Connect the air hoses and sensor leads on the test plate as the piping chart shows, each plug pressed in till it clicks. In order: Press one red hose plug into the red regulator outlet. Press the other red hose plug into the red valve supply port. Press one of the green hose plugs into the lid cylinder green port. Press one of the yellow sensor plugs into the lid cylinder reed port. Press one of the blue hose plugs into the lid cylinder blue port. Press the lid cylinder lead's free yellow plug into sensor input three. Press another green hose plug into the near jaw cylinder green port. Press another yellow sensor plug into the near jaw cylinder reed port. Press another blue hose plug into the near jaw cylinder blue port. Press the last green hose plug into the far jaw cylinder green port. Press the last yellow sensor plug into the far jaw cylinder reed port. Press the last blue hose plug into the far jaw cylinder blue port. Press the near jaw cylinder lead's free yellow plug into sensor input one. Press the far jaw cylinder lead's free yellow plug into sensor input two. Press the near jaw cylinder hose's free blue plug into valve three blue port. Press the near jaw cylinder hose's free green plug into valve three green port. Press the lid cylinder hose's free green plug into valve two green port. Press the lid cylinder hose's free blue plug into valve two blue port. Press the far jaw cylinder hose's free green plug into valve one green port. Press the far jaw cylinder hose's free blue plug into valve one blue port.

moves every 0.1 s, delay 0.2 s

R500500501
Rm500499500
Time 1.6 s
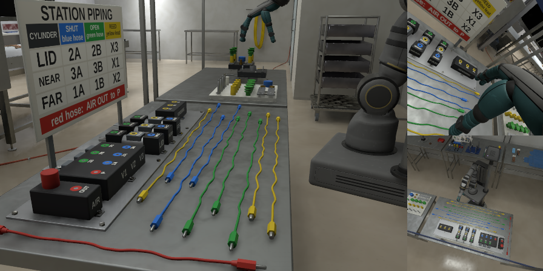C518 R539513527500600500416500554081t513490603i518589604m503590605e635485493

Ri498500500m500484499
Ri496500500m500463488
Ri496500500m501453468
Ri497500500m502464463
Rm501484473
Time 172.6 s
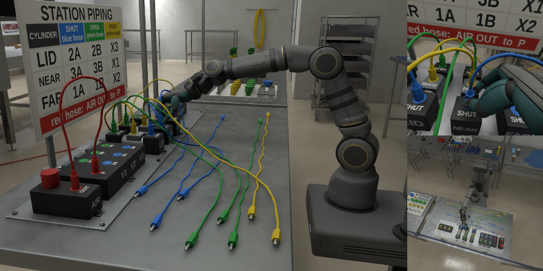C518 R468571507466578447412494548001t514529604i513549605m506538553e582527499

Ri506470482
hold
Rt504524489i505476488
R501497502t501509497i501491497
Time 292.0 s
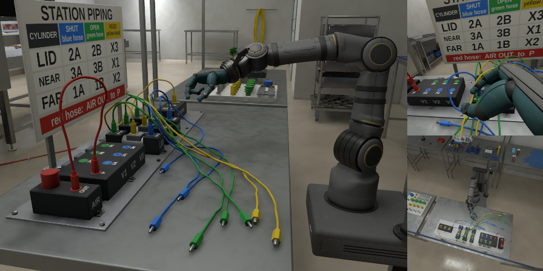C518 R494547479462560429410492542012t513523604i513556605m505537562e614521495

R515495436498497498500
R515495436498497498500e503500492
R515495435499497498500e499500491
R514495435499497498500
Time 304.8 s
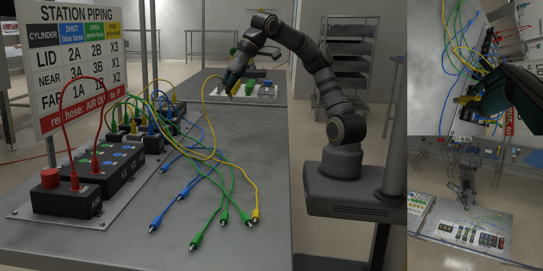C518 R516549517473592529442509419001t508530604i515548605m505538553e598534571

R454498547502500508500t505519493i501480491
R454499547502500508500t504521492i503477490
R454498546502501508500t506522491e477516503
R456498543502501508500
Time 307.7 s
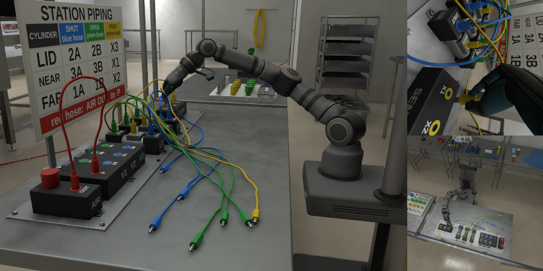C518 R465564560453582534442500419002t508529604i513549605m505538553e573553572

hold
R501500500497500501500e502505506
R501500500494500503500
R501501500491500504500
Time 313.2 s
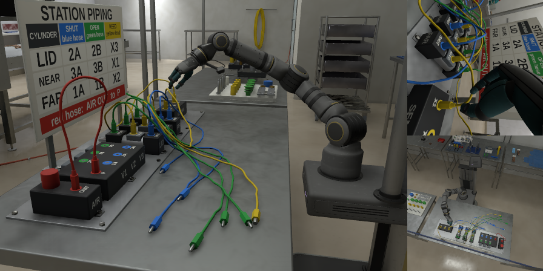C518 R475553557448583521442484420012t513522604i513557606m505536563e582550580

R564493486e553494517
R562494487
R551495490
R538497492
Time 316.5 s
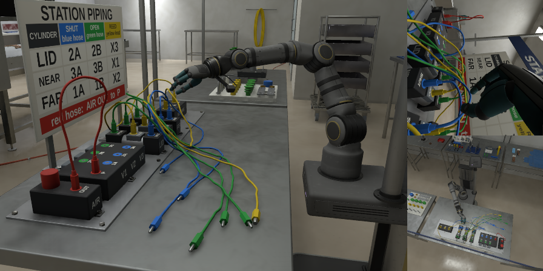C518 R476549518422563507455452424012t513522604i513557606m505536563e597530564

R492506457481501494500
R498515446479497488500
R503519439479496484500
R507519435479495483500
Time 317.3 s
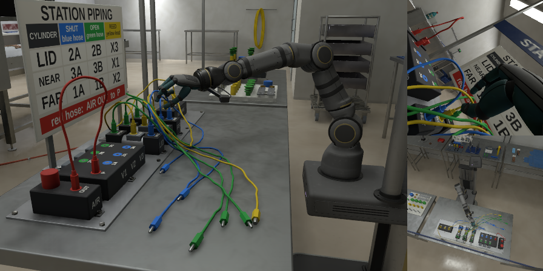C518 R471553489431570485444434451012t513522604i513557606m505536563e588528542

R527502433482497484500e503501467
R530497434483497485500e505501470
R533494436484497485500e508501471
R537490437484498485500e511501471
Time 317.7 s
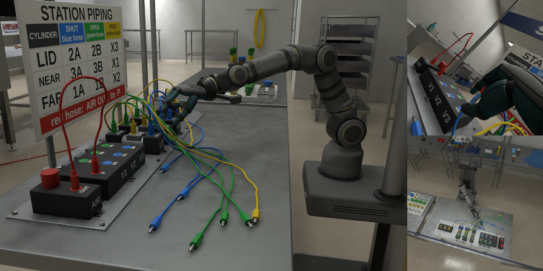C518 R480557461450578462430438464012t513522604i513557606m505536563e587529530

R541486439483498485500e515501473
R543482442484498486500
R545479446484498487500
R546479450485498487500
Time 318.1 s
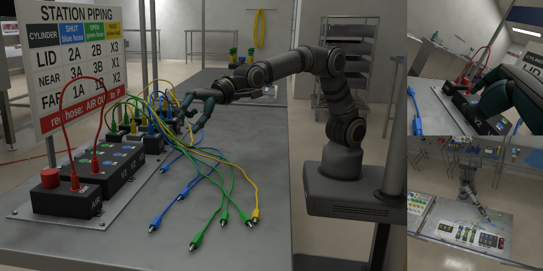C518 R491555441464578448421445472012t513522604i513557606m505536563e591529520

R546480457486499487500
R543484465487500486500
R538489473489503485500e522499486
R532496482490505483500e522500487
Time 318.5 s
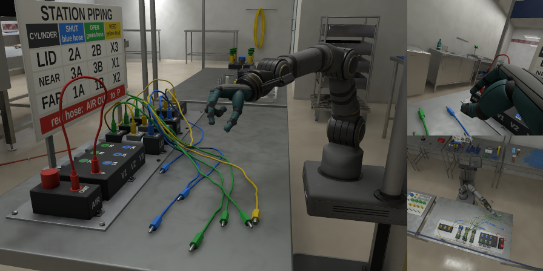C518 R510547420479570432412456481012t513522604i513557606m505536563e597529513

R525501491492507482500e521500488
R518505499493509482500
R513506505494511483500
R509506508495512485500
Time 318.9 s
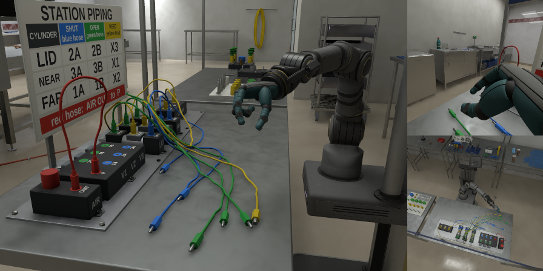C518 R521545412488565425405469489012t513522604i513557606m505536563e605529509

R506505510496512486500
R504503510496511488500e513501495
R503503510497510490500
R503501509497509492500
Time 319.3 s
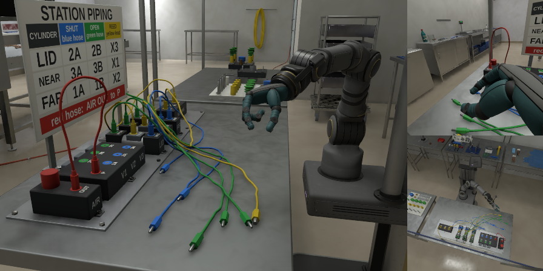C518 R526547413491561421401491505012t513522604i513557606m505536563e610529508

R502500508497507494500
R501499507498505496500
R501499505499503497500
R500499503499502498500
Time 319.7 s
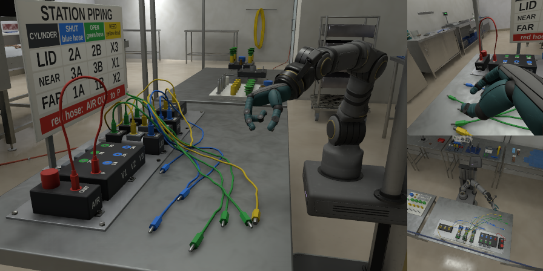C518 R527547416488559420401502516012t513522604i513557606m505536563e614529507

hold
hold
hold
hold
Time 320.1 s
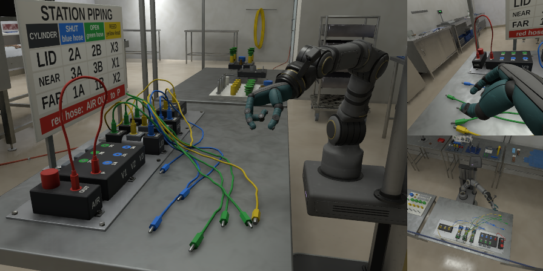C518 R528547417488558419402505519012t513522604i513557606m505536563e614528507

hold
R500499502
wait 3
R499510502
R499522502
R499538502501500500500
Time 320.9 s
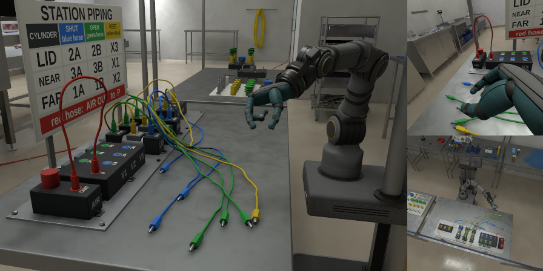C518 R528547417488558419402505519012t513522604i513557606m505536563e614528508

R499547501
R500551501
R500549501
R500541502
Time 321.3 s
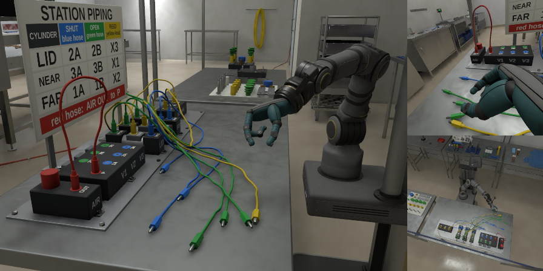C518 R527558417487558420402505519012t513522604i513557606m505536563e615529507

R499532502
R499518502
R500508501
hold
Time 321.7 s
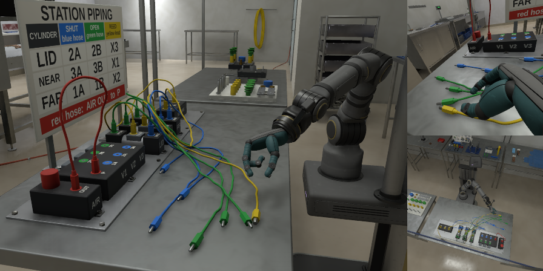C518 R527574418487558420402505519012t513522604i513557606m505536563e616530504

hold
hold
R497503490
R495506479
R493511468499501500500
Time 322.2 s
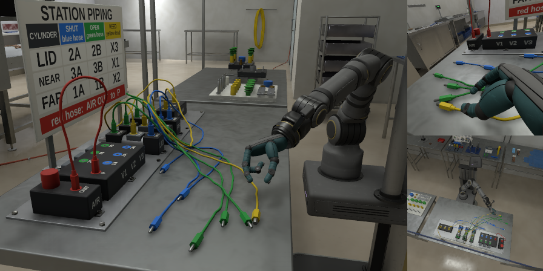C518 R527576418487558420402505519012t513522604i513557606m505536563e616531504

R493513465
R496516469
R498518476
R503515486
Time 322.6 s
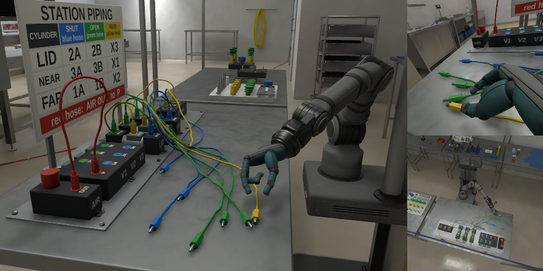C518 R526578410487558420402505520012t513522604i513557606m505536563e613537495

R507511493
R510506497
R509504500
R506505501
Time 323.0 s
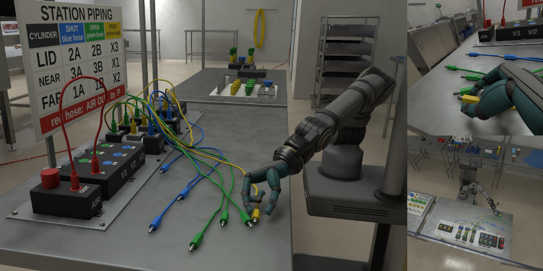C518 R526584401487558420402505520012t513522604i513557606m505536563e613542490

R502507502i500499500
R500506502
hold
hold
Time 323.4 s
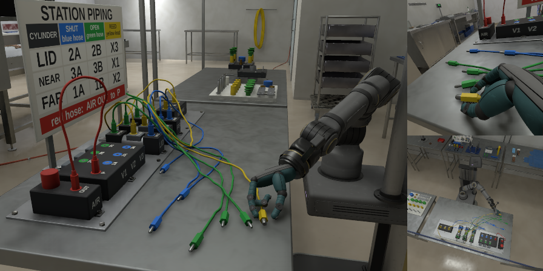C518 R529587401487558419402505520012t513522604i513557606m505536563e615542489

Rt500503500i499497500
Rt500505500i500495500
Ri500494500
R500502500t500505500i500493499
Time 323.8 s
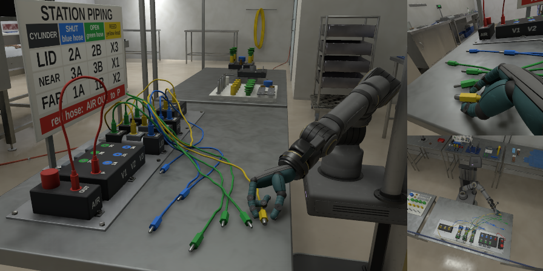C518 R529587401486557419402505520011t513523604i513556606m505536563e615542489

Rt500504500i500492499
Rt500500499i500494499
Rt501508497i501489496m500500499
Rt502517493i503481492m500500497
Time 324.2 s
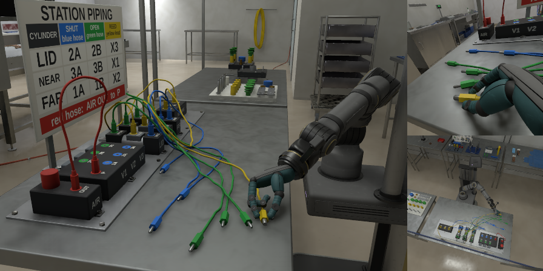C518 R528587401486557419402505520005t513527605i514552606m505537563e615543489

Rt503523491i504477489
Ri503478490m500500497
R500499501m500500497
R500489503
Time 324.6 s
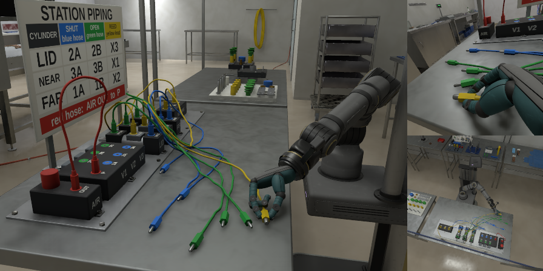C518 R529587401487558419402505520002t513529604i514549605m505537560e615543489

R501477505501499500500m500500497
R502463512504495500500t502517493i503484492
R504460518509492500500t501510496i502490496m500500497
R506465524513488501500t501508497i501493497
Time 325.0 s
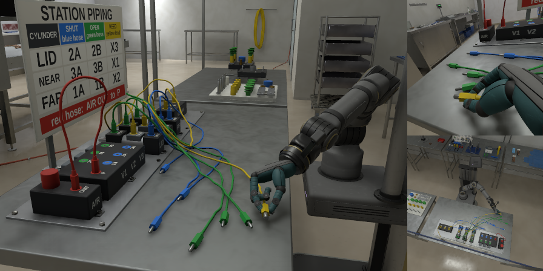C518 R529583402487558420402505519000t513530604i514547605m506537557e615541490

R507473526516486501500t502510496i500491496m500500498
R508479527517485501500t502509497i500493497m500501498
R507480527517484500500t502510497i501491497
R508481527517484500500t502513496i502489496
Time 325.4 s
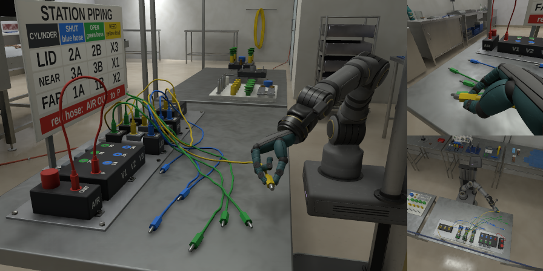C518 R531572410497570429400502506001t512528604i514547604m506537554e612533500

R508481527517484500500t502515495i502486494
R508481526518484500500t503517494i503484493
R508481526518484501500t503519493i503482492
R508481526517484500500t503522491i504480490
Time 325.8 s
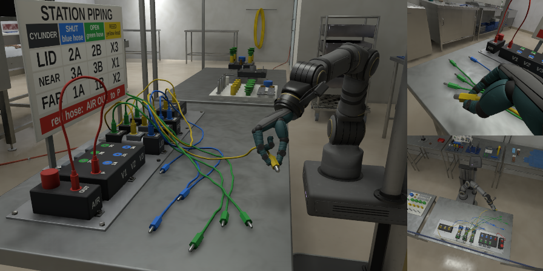C518 R535566420508583445401502487002t512528604i513548605m506538553e609528509

R509482526517485501500
R509482526517485500500t504521491
R508482527518485501500
R508482530518484500500
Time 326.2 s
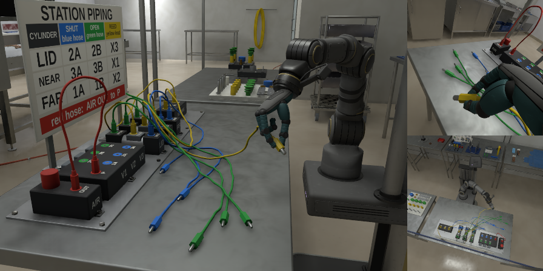C518 R537560428515592464404504471002t511528604i515548605m506538553e607527513

R507483534518484500500
R505485542517485500500
R503486550517485500500
R501488558515487500500
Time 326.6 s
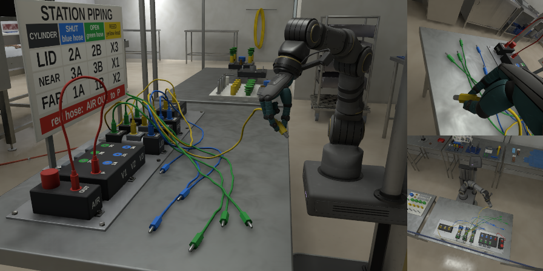C518 R541554441519598491412513453002t512528604i514548605m506538553e606526514

R498491562514488500500
R496495565511491500500t506522491i504480491
R493497566509492501500
R492499567507494501500
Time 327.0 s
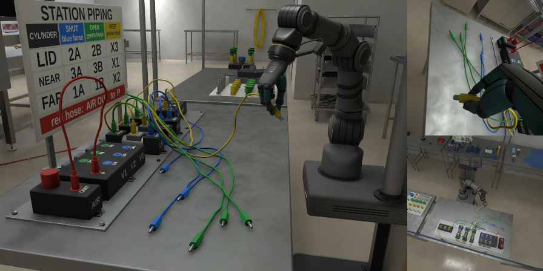C518 R541550461518598511421521443002t512528604i514548605m506538553e607524521

R491499566507494500500
R491500566507495500500
R490500566507495500500
R488500565506495501500t502522491
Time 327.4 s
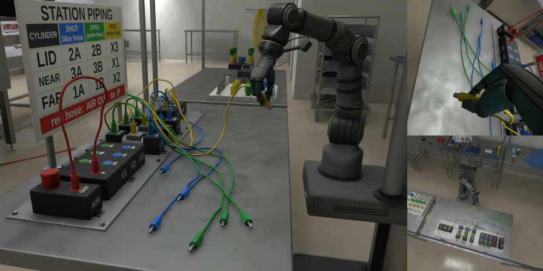C518 R538550484516596521425526439003t515528604i513548605m506538553e610521533

R484499564506496502500e504500518
R480499563506496504500
R476499561506497506500t501519493i503483492
R471499559505497507500t502521492i504481491
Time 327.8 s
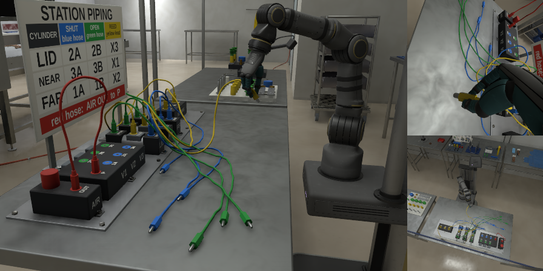C518 R533549507513595528428529437002t514528604i513548605m506538553e613521540

R466498556505498509500t502522491i503479490
R462498553505499510500
R458498551504500512500t506522491i503480490
R455498549504500513500
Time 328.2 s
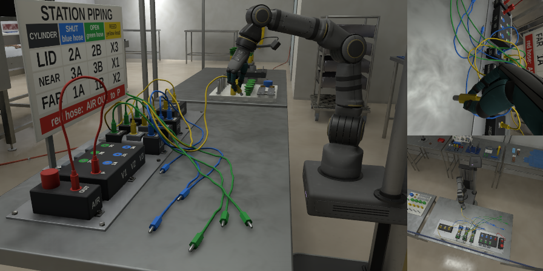C518 R523549528503594534428526436002t511528604i514548605m506538553e612521541

R453498547504500514500
R452498546504500514500
R452499546503500515500
R452499546503500515500
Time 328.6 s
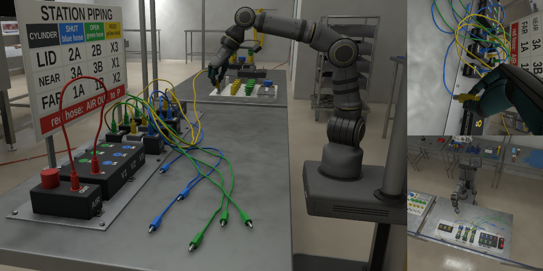C518 R509549543491592538425519436002t512528604i514548605m506538553e604522534

R452499546503500515500
R452501544503500514500
R455504540502500512500
R469504527501500508500t503523491i504479490
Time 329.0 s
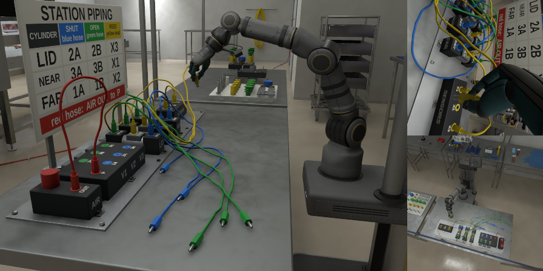C518 R492548559476588542423509437002t512528604i514548605m506538553e591527531

R484502513
hold
Rt503520493i503482492
R500500500500500501500t503513496i502488496
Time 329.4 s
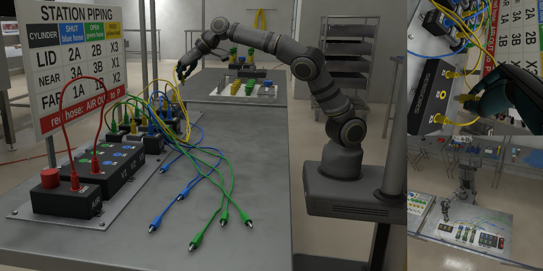C518 R479549569467584544422502437002t511528604i513548605m506538553e580532536

Rt503511497i501490497
hold
Ri501489496
hold
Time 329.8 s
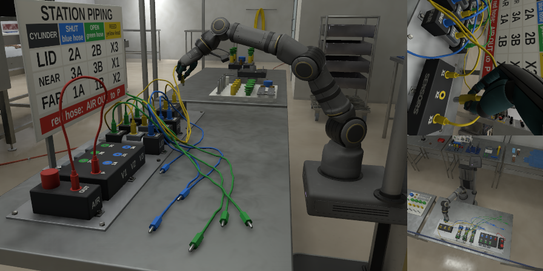C518 R479549569466583544422502437003t510528604i514549606m506538553e581532536

hold
hold
R500499500
hold
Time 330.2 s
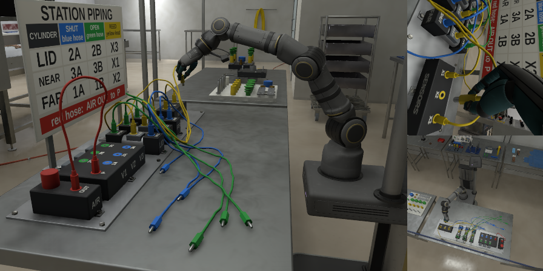C518 R479549569466583544422502437003t510528604i514548606m506538553e581532536

hold
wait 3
R487508507500500501500
R475518512500500502500
R468528514500500502500
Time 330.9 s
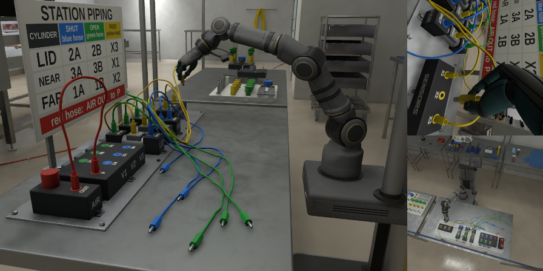C518 R479549569466583544422501437003t510528604i514548605m506538553e581532536

R473532510t504514496i502487495e478519505
R484530505t504516495i502484494
R492527502t504519494i503482493
R498517501t503512497i502489496
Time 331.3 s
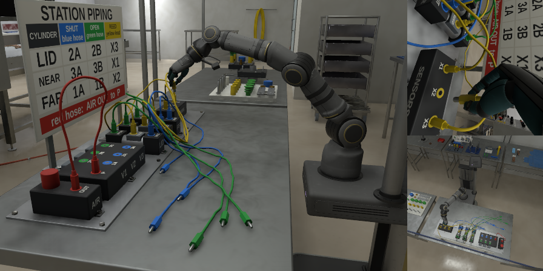C518 R471555572465583544422500437003t510528604i514548605m506538553e573538539

hold
Ri502488496
hold
hold
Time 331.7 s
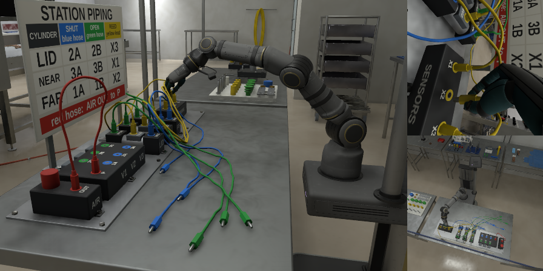C518 R468564573465583544422500437003t510528605i513548606m506538553e572539537

hold
hold
hold
hold
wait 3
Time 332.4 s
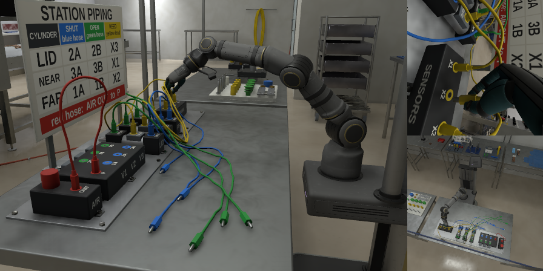C518 R468564573465583544422500437003t510528605i513548606m506538553e572539537

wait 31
R500500501498500502500
R500501501496500504500
R501501501494500505500
R501501501493500506500
R501501501493500506500
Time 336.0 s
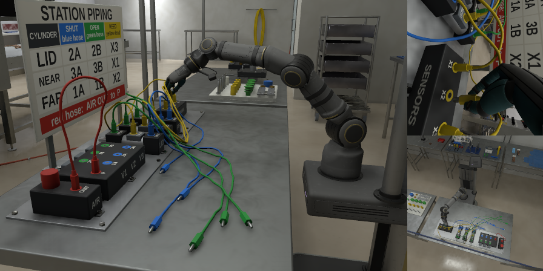C518 R468564573462583541422496437003t510528605i513548606m506538553e573538537

R500501501493500506500
R500501501493500505500
R500501501494500504500
R500500501496500503500
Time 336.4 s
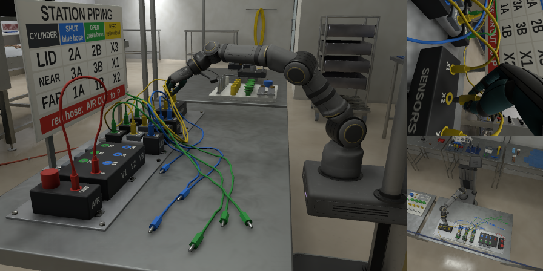C518 R468564573457583535423487438003t510528605i513548606m506538553e575536538

hold
hold
R500500501
hold
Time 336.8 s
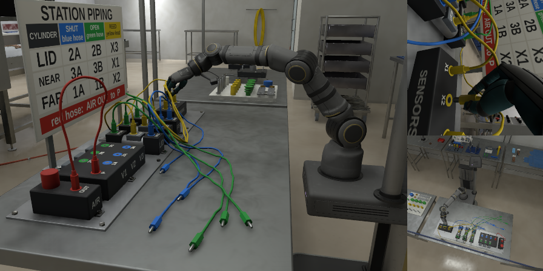C518 R468565573454583531424480439003t510528605i513548606m506538553e576535539

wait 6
R501503500
R501507500
R501510500
R501510501
hold
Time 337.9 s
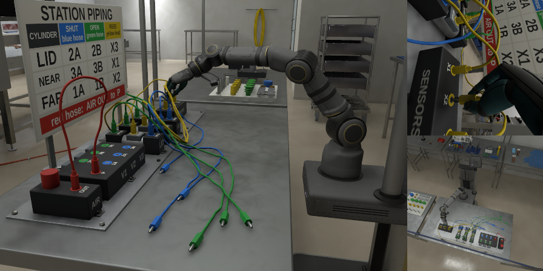C518 R468566573454583531424480439003t510528605i513548606m506538553e577535539

Rt504514496i502486495
Rt504516495i503484494
Rt504518494i503482493
Rt505520492i504479491
